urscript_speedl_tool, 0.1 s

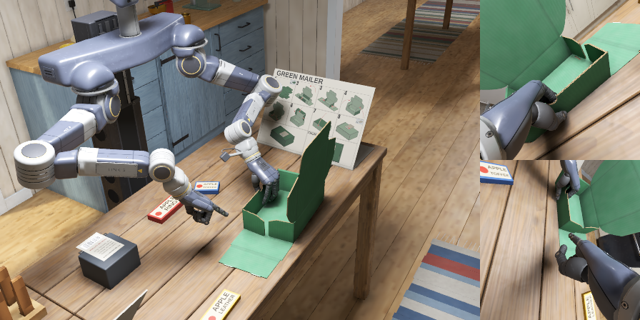R -175 868 1117, -16 97 -17, 88 21 43, 0, tips 38 83 86, 27 145 95, 5 40 64, -10 38 59, -21 38 54. L 25 935 1334, -3 100 -5, -78 1 62, 0, tips 16 -39 123, 21 -51 126, 3 -50 124, -12 -47 121, -28 -49 109. Base. Camera 959, -3 50 86, 100 6 0

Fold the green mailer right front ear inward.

speedl(in_tool([0.030, -0.089, 0.151, -0.67, -0.19, 0.54]), a=5) # right
rq_move(255) # right
set_thumb([0.000, 0.000, 0.000]) # right
set_index([0.001, -0.015, 0.014]) # right
set_middle([0.000, 0.000, 0.000]) # right
set_ring([0.000, 0.000, 0.000]) # right
set_little([0.000, 0.000, 0.000]) # right
speedl(in_tool([0.000, 0.000, 0.000, 0.00, 0.00, 0.00]), a=5) # left
rq_move(255) # left
set_thumb([0.000, 0.000, 0.000]) # left
set_index([0.000, 0.000, 0.000]) # left
set_middle([0.000, 0.000, 0.000]) # left
set_ring([0.000, 0.000, 0.000]) # left
set_little([0.000, 0.000, 0.000]) # left
set_base([0.000, 0.000, 0.00])
